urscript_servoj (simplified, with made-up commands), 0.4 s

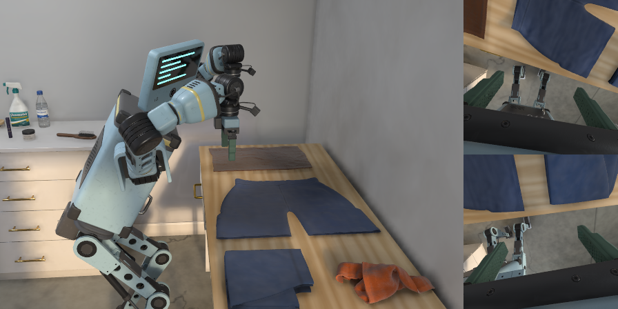R joints 37 129 22 103 137 -105 25, 342 -398 1217, 0 0 -100, 0 -100 0, 110. L joints 156 5 -77 69 -59 115 -105, 433 -2 1244, 0 0 -100, 0 -100 0, 110. Torso joints 373. Base. Camera 75 -1747 1772, 19 90 -38, 98 -20 1
right: servoj([0.6503, 2.2570, 0.3860, 1.8030, 2.3903, -1.8296, 0.4387])
right: rq_move(0)
left: servoj([2.7194, 0.0916, -1.3525, 1.1984, -1.0292, 2.0132, -1.8393])
left: rq_move(0)
set_torso([0.373])
set_base([0.000, 0.000, 0.0000])

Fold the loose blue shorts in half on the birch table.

right: servoj([0.6536, 2.2601, 0.3882, 1.8063, 2.3937, -1.8304, 0.4425])
left: servoj([2.7205, 0.0985, -1.3501, 1.2084, -1.0267, 2.0120, -1.8347])
set_base([0.031, -0.039, -0.0771])
